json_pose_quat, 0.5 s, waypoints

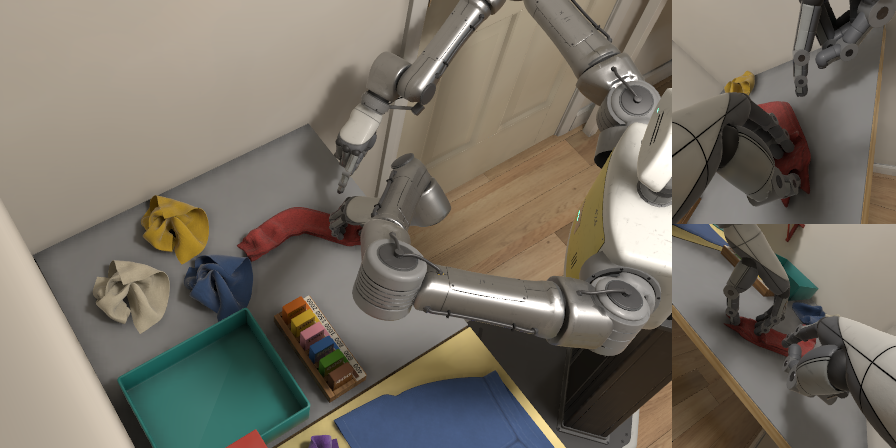R 613 -116 46, 7 20 -98, 33 92 21, 0, tips 27 86 101, 32 119 131, 5 44 71, -10 41 63. L 572 16 19, 15 0 -99, -99 -2 -15, 28, tips 15 -29 134, 25 -72 136, 7 -73 136, -11 -73 131. Base. Camera 452 919 1504, 9 -52 -85, -96 -26 6
{"right": {"position": [0.613, -0.116, 0.046], "rotation": [0.019, 0.170, 0.980, 0.105], "gripper": 0.000, "thumb": [0.027, 0.086, 0.101], "index": [0.032, 0.119, 0.131], "middle": [0.005, 0.044, 0.071], "ring": [-0.010, 0.041, 0.063]}, "left": {"position": [0.572, 0.016, 0.019], "rotation": [0.055, -0.712, 0.698, -0.054], "gripper": 0.028, "thumb": [0.015, -0.029, 0.134], "index": [0.025, -0.072, 0.136], "middle": [0.007, -0.073, 0.136], "ring": [-0.011, -0.073, 0.131]}, "base": [0.000, 0.000, 0.000]}

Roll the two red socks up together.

{"right": {"position": [0.614, -0.116, 0.046], "thumb": [0.028, 0.086, 0.102], "index": [0.031, 0.120, 0.131], "middle": [0.006, 0.043, 0.070]}, "left": {"position": [0.577, 0.016, 0.016], "rotation": [0.057, -0.712, 0.698, -0.055], "gripper": 0.009, "thumb": [0.016, -0.042, 0.131], "index": [0.024, -0.063, 0.134], "middle": [0.006, -0.067, 0.134], "ring": [-0.011, -0.066, 0.131]}}
